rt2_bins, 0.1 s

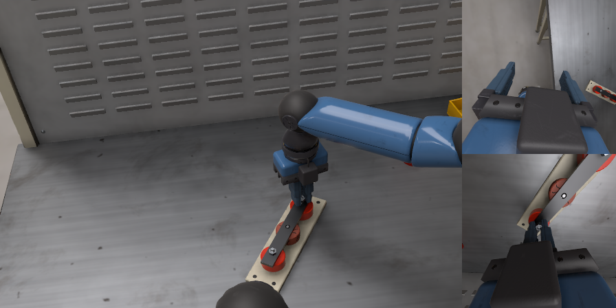R 650 -94 65, 0 0 -100, 45 89 0, 12. L 444 408 284, 45 24 -86, 53 -85 4, 94. Base. Camera 103 570 1002, 54 -49 -68, -72 -69 -9

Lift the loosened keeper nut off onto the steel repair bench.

0 128 128 130 128 128 129 254 128 128 128 128 128 128 0 128 128 128
